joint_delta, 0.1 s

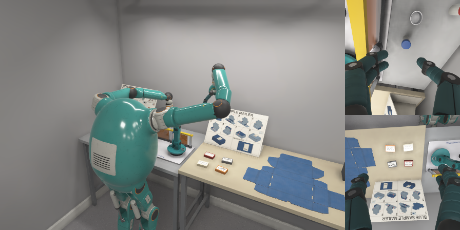R joints 108 109 -66 109 119 -113 -60, 307 -426 447, -1 1 -100, 0 100 1, 126, tips 0 -75 146, 12 74 147, -12 74 147. L joints 93 27 -83 58 -83 72 60, 573 24 125, 2 -13 -99, 98 20 -1, 54, tips 0 36 146, 12 -34 147, -12 -35 147. Torso joints 477. Base. Camera -992 -867 985, 80 45 -40, 49 -87 1

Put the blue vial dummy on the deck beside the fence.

Ri500500500m500500500 L473494497480488461508501t500500500i500499500m500500500
